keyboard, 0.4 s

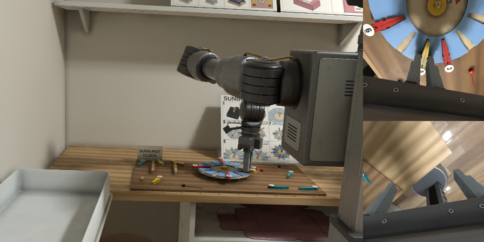R 731 230 1410, 0 100 0, 89 0 -45, 110. L 259 434 1448, -1 100 0, 47 0 88, 12. Camera 488, 1 19 98, 100 -5 0

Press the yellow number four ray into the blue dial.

L> a1 f6 q1 j1 x4
